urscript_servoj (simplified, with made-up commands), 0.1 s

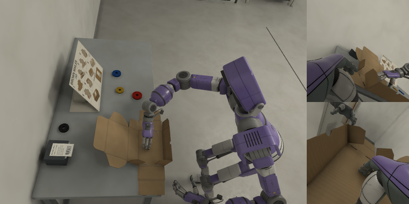R joints 100 31 -84 76 104 -55 -54, 554 -38 796, 2 1 -100, 5 100 1, 96, tips 15 -12 123, 21 106 124, 4 106 126, -13 107 121. L joints -6 30 20 111 131 -43 -28, 365 238 830, 27 -93 -23, -95 -22 -21, 93, tips 15 7 125, 21 -101 125, 4 -101 125, -12 -101 122. Torso joints 373. Base. Camera 684 690 2054, -11 -63 -77, -99 4 11
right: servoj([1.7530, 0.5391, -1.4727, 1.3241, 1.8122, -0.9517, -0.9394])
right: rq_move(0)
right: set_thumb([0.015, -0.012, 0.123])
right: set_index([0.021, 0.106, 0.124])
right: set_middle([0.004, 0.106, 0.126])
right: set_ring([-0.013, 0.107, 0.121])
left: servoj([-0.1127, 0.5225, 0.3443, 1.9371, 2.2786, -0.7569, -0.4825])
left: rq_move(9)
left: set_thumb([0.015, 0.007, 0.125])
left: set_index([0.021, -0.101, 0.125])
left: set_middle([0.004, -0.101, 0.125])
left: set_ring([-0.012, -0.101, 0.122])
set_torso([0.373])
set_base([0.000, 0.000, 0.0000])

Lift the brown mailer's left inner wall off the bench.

right: servoj([1.7548, 0.5164, -1.5024, 1.2983, 1.7873, -0.9709, -0.9234])
right: rq_move(20)
right: set_middle([0.006, 0.095, 0.129])
right: set_ring([-0.014, 0.106, 0.121])
left: servoj([-0.1037, 0.3490, 0.3169, 1.8582, 2.3935, -0.7606, -0.4965])
left: rq_move(7)
left: set_thumb([0.015, 0.007, 0.124])
left: set_index([0.021, -0.100, 0.125])
left: set_ring([-0.012, -0.102, 0.122])
